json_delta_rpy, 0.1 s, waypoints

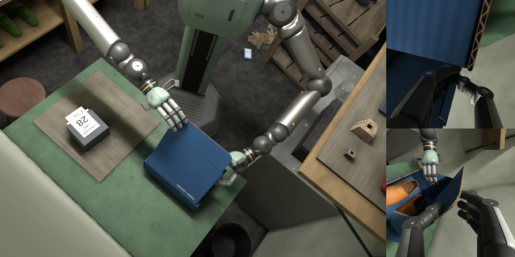R 588 -25 279, 55 79 -26, 30 10 95, 27, tips 0 -24 145, 23 21 147, 0 21 147, -23 21 147. L 694 159 128, 71 -67 -20, 66 74 -13, 0, tips 0 12 143, 23 11 141, 0 -2 147, -23 -2 146. Base. Camera 1019 -38 1197, -43 7 -90, -21 96 17

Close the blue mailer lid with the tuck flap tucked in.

{"right": {"position": {"x": -4.2, "y": 2.5, "z": -4.0}, "rotation": {"roll": -4.9, "pitch": -7.7, "yaw": 0.3}, "grip": 0.20, "thumb": {"thumb_x": 0.0, "thumb_y": 1.4, "thumb_z": -0.2}, "index": {"index_x": 0.0, "index_y": -0.6, "index_z": -0.1}, "middle": {"middle_x": 0.0, "middle_y": -0.8, "middle_z": -0.1}, "ring": {"ring_x": 0.0, "ring_y": 1.0, "ring_z": 0.0}}, "left": {"position": {"x": 0.0, "y": 0.2, "z": -2.4}, "rotation": {"roll": -0.3, "pitch": 0.4, "yaw": 0.0}, "thumb": {"thumb_x": 0.0, "thumb_y": -18.0, "thumb_z": -8.3}, "index": {"index_x": 0.0, "index_y": -0.1, "index_z": -0.4}, "middle": {"middle_x": 0.0, "middle_y": 18.5, "middle_z": -10.5}, "ring": {"ring_x": 0.0, "ring_y": 14.9, "ring_z": -8.0}}, "base": {"forward": -0.1, "left": -0.1, "turn_left": 0.0}}
